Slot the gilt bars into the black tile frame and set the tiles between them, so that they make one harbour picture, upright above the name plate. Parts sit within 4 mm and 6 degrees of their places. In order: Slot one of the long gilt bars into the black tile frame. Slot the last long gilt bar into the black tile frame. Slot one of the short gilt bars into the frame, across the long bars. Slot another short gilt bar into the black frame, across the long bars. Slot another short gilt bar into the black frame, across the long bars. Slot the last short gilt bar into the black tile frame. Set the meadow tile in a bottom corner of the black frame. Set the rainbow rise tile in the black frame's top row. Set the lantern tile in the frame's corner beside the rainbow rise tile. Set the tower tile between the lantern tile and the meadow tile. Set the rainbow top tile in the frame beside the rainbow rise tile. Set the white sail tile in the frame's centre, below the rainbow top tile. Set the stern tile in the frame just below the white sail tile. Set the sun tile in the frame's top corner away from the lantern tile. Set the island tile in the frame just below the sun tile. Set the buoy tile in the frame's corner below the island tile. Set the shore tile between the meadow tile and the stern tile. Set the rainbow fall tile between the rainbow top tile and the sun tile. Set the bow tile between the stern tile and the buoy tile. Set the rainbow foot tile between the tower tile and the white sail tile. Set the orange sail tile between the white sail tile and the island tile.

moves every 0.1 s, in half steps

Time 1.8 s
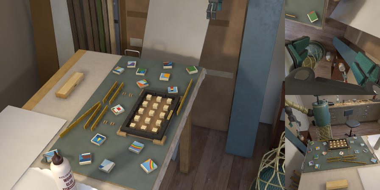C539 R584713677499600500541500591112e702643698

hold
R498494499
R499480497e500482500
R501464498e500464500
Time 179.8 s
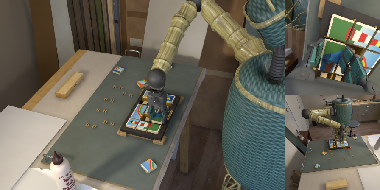C539 R496773536500600500407500537051e554670630

hold
hold
R498504499
R498508499
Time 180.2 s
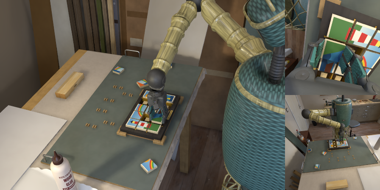C539 R496774536500600500407500537051e554670630

R500510500
R500510500
R500508500
R498506499
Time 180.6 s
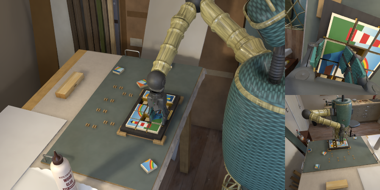C539 R496776536500600500407500537051e553671630

R498504499
R501502498500500500510
R501500498500500500504
hold
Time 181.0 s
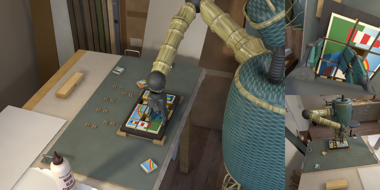C539 R495776535500600500407500537059e552671630

R500500500
hold
hold
R499488497500498500500
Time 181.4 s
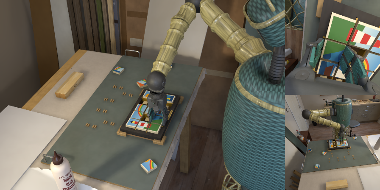C539 R495776536500600500407500537055e552671630

R498478489500496500500e498492496
R494476470500488500500e479490484
R489482447500476500504e456488469
R481490419500464500500e427488450
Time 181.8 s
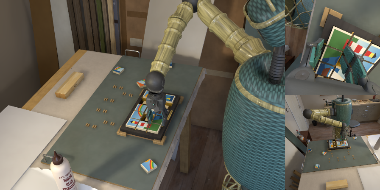C539 R494772529500600500404500528056e548669626

R475498395500454500500e403494432
R473502380500448500500e392498416
R473500373500444500500e393500407
R474500371498442499500e399506401
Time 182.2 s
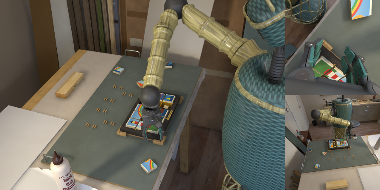C539 R489772504500600501401500489059e525668608

R472500374497444501500e409508401
R474500383497448501500e422512407
R478502398499456502500e436512418
R484512425499466502500e452520438
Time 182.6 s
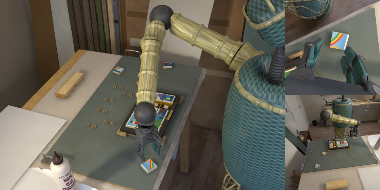C539 R483772476500600500414500449059e507670587

R488522452497478501500
R494526477498488499500
R497522493
R501514498499500502500
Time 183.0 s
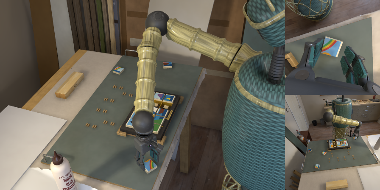C539 R482777471500600500418500443059e502673580

hold
hold
hold
hold
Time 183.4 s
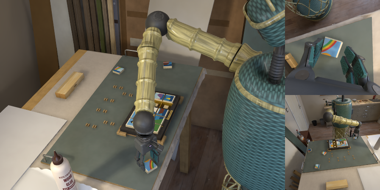C539 R482778471500600499418499443059e502674581

R500510500
R502520501
R503524502e496518500
R502520501e496518502
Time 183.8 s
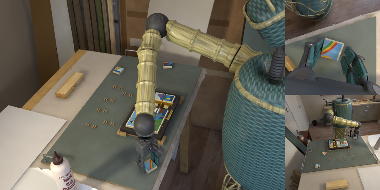C539 R482781472500600499418499443059e502676581

R502514501500498500500
R502506501
R500502500
hold
R500500500500500500486
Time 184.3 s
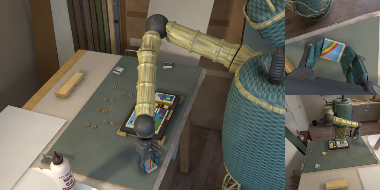C539 R482783472500600499418499442059e501677581

hold
hold
hold
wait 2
R501490503500502500500
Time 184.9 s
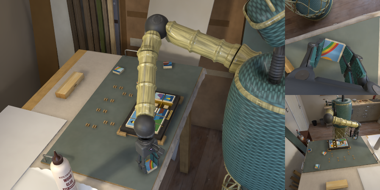C539 R482783472500600499418499442051e501677581

R500476507
R501456524500508500500e523474527
R498444547500514500500e539466547
R497448574500520500500e555468566
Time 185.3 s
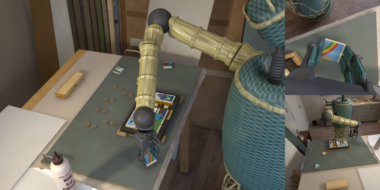C539 R482775478499600499415499447051e506672587

R499462597501526498500e567478581
R499482612501532498500e574490588
R497494622500534500500e581496588
R498500625500536500500e587500587
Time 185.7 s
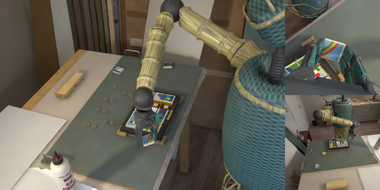C539 R481769502500600499405499468051e523669606

R499500623503536499500e585506582
R497500622503534499500e586506573
R496500624503534499500e592504571
R496500624501536498500e590508563
